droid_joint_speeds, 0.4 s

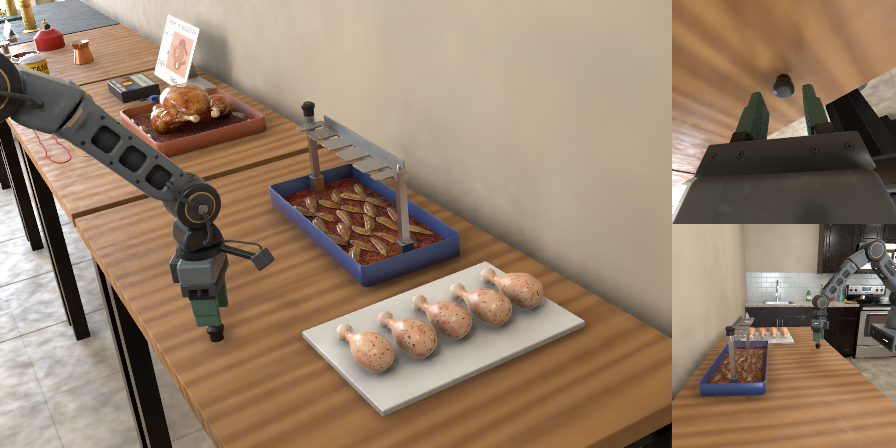R joints -13 40 101 0 39 36, 516 108 56, 0 0 -100, -38 -93 0, 44. Torso joints 579. Base. Camera 422 -1053 734, 23 87 -44, 95 -30 -10

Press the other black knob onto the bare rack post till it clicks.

[0.00, 0.18, -0.03, 0.00, -0.15, 0.00, 0.58, 0.000, 0.000, 0.000, 0.000]
